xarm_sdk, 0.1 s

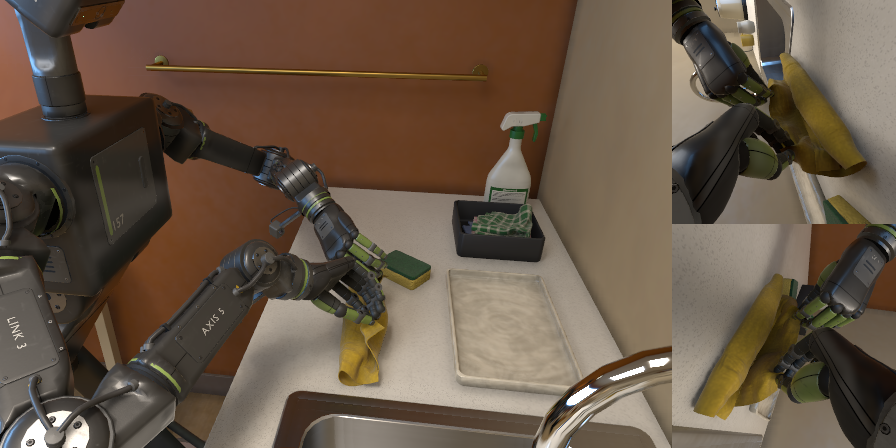R 502 -66 991, 78 -8 -62, 10 100 -1, 0, tips 13 45 122, 21 56 126, 4 53 124, -12 50 122, -27 51 109. L 499 68 990, 79 7 -61, -9 100 0, 0, tips 17 -43 123, 22 -58 126, 4 -57 125, -12 -52 121, -27 -54 109. Base. Camera 538 -699 1483, -12 88 -46, 99 14 0
right.set_servo_cartesian([501.9, -65.6, 990.6, -179.5, 51.5, 174.9])
right.set_gripper_position(0)
right.move_thumb(13.4, 44.8, 122.2)
right.move_index(20.9, 55.8, 125.5)
right.move_middle(4.0, 52.9, 124.4)
right.move_ring(-12.3, 49.7, 121.9)
right.move_little(-27.2, 51.4, 109.0)
left.set_servo_cartesian([499.3, 68.2, 989.9, -180.0, 52.2, -175.1])
left.set_gripper_position(0)
left.move_thumb(16.6, -43.3, 122.7)
left.move_index(21.6, -58.1, 126.1)
left.move_middle(4.2, -57.3, 124.5)
left.move_ring(-12.4, -51.8, 121.4)
left.move_little(-27.0, -53.7, 109.2)
base.move(0.0, 0.0, 0.0)

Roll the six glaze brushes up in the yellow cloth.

right.set_servo_cartesian([493.5, -66.0, 989.3, -180.0, 55.0, 174.5])
right.move_thumb(16.0, 49.4, 120.9)
right.move_index(20.3, 49.9, 123.5)
right.move_middle(4.0, 52.0, 124.5)
right.move_ring(-12.3, 50.0, 121.9)
right.move_little(-27.5, 51.8, 109.0)
left.set_servo_cartesian([489.9, 67.9, 988.8, -180.4, 56.2, -175.4])
left.move_thumb(17.5, -60.0, 115.5)
left.move_index(20.3, -43.2, 120.1)
left.move_middle(4.1, -52.5, 122.4)
left.move_ring(-12.4, -52.0, 121.4)
left.move_little(-27.0, -54.4, 109.2)
base.move(-0.1, -0.1, 0.0)
